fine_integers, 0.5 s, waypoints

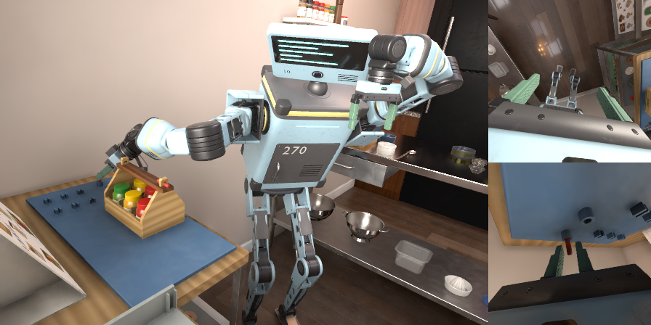R 54 -740 56, -20 -68 -71, 96 -29 1, 24. L 405 29 332, 0 0 -100, 0 -100 0, 110. Base. Camera 1183 -574 529, -90 27 -35, 26 96 8
5442,-73977,5609,20443,15122,-8407,2377,40472,2919,33169,31414,3,-5,11000,0,0,0

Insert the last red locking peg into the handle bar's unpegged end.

5395,-73956,5539,20441,15090,-8380,0,40475,2921,33167,31415,5,-6,11000,7,-8,-1
